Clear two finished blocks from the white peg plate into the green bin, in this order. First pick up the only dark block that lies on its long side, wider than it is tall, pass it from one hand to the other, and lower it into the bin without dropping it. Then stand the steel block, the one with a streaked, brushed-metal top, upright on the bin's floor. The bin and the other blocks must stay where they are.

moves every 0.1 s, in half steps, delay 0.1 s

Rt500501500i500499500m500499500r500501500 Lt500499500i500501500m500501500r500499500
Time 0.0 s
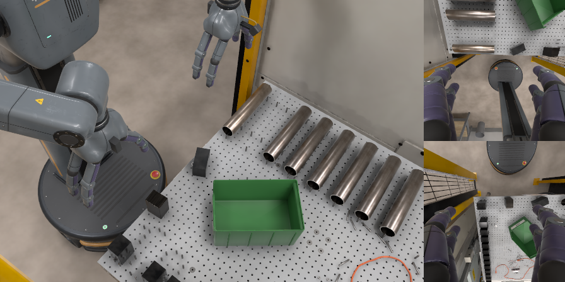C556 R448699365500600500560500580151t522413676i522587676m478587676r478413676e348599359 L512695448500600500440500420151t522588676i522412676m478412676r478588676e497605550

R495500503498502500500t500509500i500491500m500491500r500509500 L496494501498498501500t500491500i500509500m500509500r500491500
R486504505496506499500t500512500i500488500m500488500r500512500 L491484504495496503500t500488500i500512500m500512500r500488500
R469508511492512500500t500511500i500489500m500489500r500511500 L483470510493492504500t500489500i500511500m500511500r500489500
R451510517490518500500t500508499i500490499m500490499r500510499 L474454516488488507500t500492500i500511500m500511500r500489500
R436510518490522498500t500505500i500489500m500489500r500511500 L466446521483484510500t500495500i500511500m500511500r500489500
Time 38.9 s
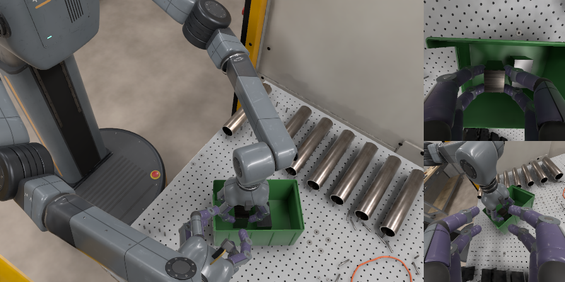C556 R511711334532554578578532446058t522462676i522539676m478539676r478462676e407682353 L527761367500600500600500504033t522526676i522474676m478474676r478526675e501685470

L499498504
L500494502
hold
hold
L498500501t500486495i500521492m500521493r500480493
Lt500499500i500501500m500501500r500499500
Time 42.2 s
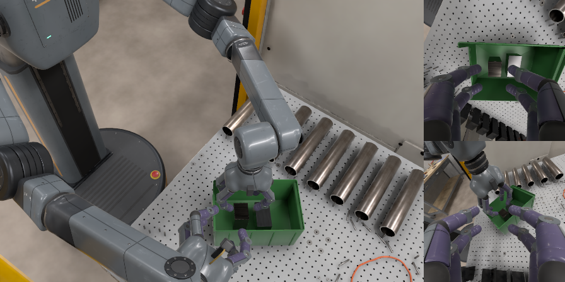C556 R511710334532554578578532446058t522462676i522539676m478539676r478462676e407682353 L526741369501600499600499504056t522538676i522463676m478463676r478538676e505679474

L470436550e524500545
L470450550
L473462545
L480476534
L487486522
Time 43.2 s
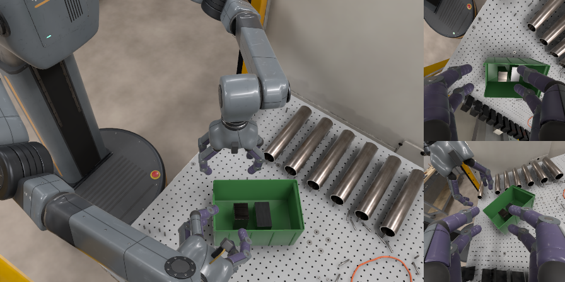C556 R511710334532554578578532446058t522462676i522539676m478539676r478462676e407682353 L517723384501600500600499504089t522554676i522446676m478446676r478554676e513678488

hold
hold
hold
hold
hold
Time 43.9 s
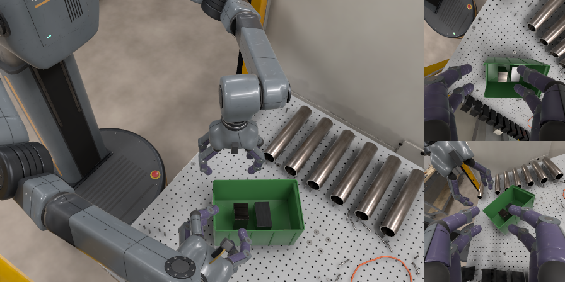C556 R511710334532554578578532446058t522462676i522539676m478539676r478462676e407682353 L517723384500600500600500504089t522554676i522446676m478446676r478554676e513678488

done
